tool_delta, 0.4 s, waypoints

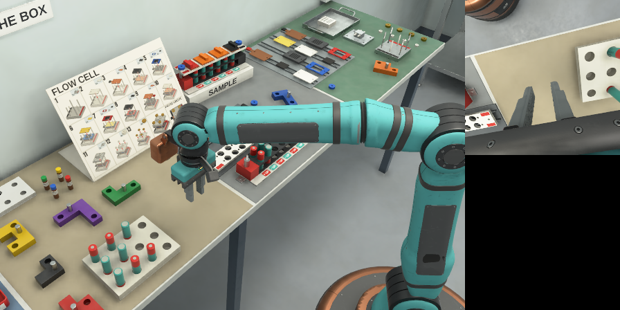R -69 895 820, 0 100 1, -67 1 -75, 27. Camera 1030, 2 68 73, 100 -3 0

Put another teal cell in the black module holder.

R507661521499500500500
